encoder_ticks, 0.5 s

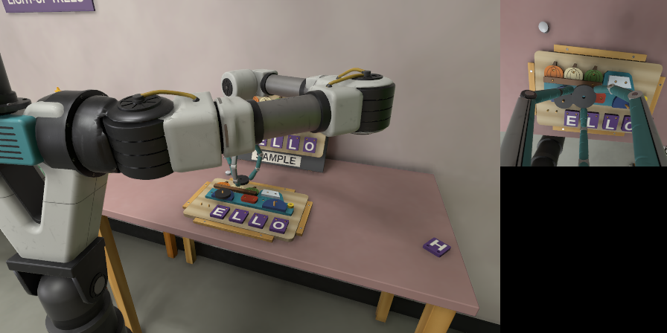R joints 101 68 -99 114 -89 86 -8, 445 -270 82, 1 0 -100, -59 -81 -1, 47, tips 0 -29 199, 26 15 199, -26 16 199. Torso joints 293. Base. Camera -341 -427 546, 87 14 -47, 15 -99 -1
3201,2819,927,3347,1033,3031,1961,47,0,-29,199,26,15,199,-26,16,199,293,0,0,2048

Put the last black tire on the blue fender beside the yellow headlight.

3181,3030,938,3388,1006,3043,1796,32,0,-23,198,18,11,197,-18,11,197,293,0,0,2048
